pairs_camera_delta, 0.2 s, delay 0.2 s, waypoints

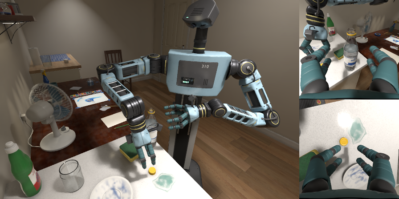R -11 235 571, 22 94 26, 29 19 -94, 37, tips 19 -27 131, 19 27 131, -19 27 131, -19 -27 131. L 88 82 674, -98 20 7, -3 -46 89, 95, tips 19 56 131, 19 -56 131, -19 -56 131, -19 56 131. Camera 556, 2 -89 -46

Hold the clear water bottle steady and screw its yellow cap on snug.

R: position x=+4 y=+12 z=+20 rotation rx=+0.6 ry=-5.0 rz=-2.3 grip=+1 thumb thumb_x=+0 thumb_y=+0 thumb_z=+0 index index_x=+0 index_y=+1 index_z=+1 middle middle_x=+0 middle_y=+0 middle_z=+0 ring ring_x=+0 ring_y=+0 ring_z=+0 | L: position x=-6 y=+2 z=+7 rotation rx=+0.0 ry=+0.1 rz=-0.4 grip=+1 thumb thumb_x=+0 thumb_y=+0 thumb_z=+0 index index_x=+0 index_y=-1 index_z=-1 middle middle_x=+0 middle_y=-1 middle_z=-1 ring ring_x=+0 ring_y=+1 ring_z=-1
